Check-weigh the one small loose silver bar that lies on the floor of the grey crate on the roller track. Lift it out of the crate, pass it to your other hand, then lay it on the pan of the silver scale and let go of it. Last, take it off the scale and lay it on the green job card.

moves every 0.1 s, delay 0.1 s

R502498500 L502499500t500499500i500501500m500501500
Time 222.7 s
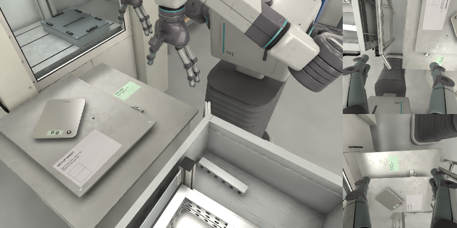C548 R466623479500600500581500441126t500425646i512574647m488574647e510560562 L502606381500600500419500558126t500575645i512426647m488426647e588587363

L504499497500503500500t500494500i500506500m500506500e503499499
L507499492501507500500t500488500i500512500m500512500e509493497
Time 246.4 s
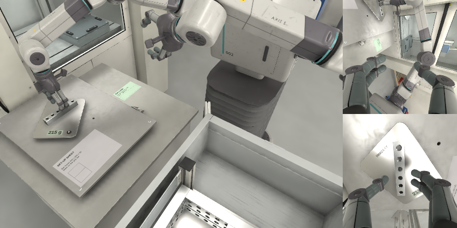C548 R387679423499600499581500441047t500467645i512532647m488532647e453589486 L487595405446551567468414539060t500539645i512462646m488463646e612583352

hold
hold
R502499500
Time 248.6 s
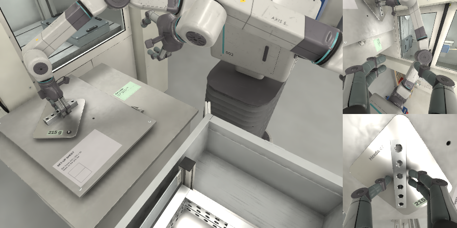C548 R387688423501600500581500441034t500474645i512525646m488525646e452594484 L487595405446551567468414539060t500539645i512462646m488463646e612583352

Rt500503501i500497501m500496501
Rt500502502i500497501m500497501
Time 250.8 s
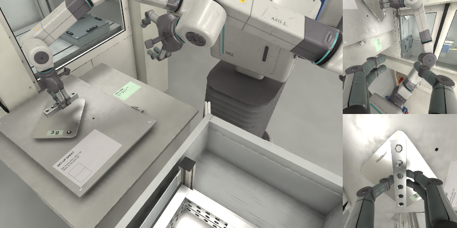C548 R392675428500600500581500441019t500482645i512518646m488518647e455580495 L487595405446550567468414539060t500539645i512462646m488463646e613583352

R542493537
R542497537
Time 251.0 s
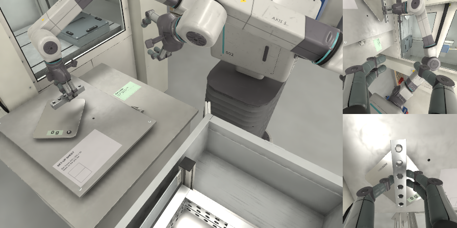C548 R401673435500600500581500441019t500482645i512518646m488518647e458575505 L487595405446550567468414539060t500539645i512462646m488463646e612583352

R543498537e511488541
R543497537e513490540
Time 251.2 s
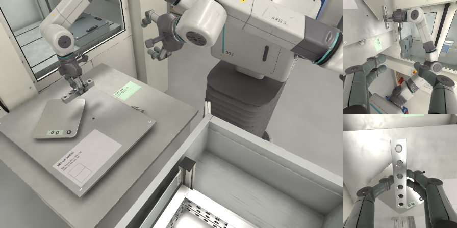C548 R410673443500600500581500441019t500482645i512518646m488518647e461571515 L487595405446550567468414539060t500539645i512462646m488463646e612583352

R542497537501500500500e515490537
R542498538e518489534
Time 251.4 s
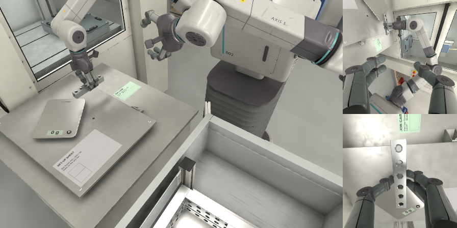C548 R419673450500600500581500441019t500482645i512518646m488518647e465569524 L487595405446550567468414539060t500539645i512462646m488463646e612583352

R543498538
R543499538
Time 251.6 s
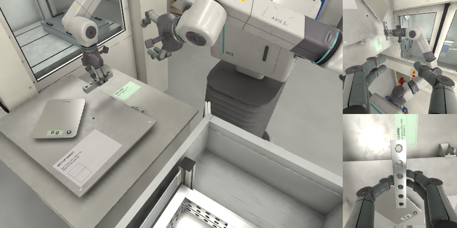C548 R428673458500600500581500441019t500482645i512518646m488518647e470566532 L487595405446550567468414539060t500539645i512462646m488463646e612583352

R542502537
R540509536
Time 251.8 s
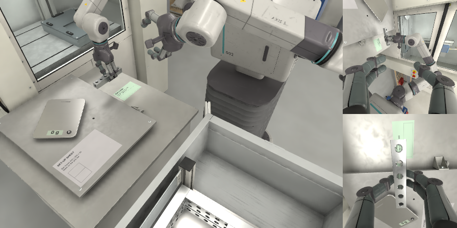C548 R437674466500600500581500441019t500482645i512518646m488518647e476563538 L487595405446550567468414539060t500539645i512462646m488463646e612583352

R531524528
R521537519
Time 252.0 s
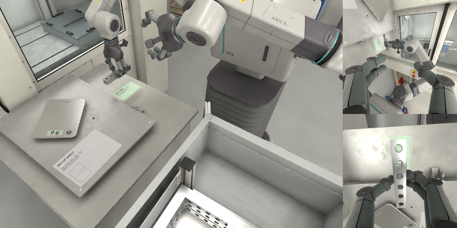C548 R445677473499600500581500441019t500482645i512518646m488518647e479562541 L487595405446550567468414539060t500539645i512462646m488463646e612583352

R511542509
R505539503
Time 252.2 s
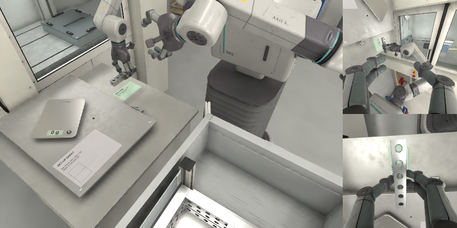C548 R449686476500600500581500441019t500482645i512518646m488518647e476564539 L487595405446550567468414539060t500539645i512462646m488463646e612583352

R501529501
R501518501
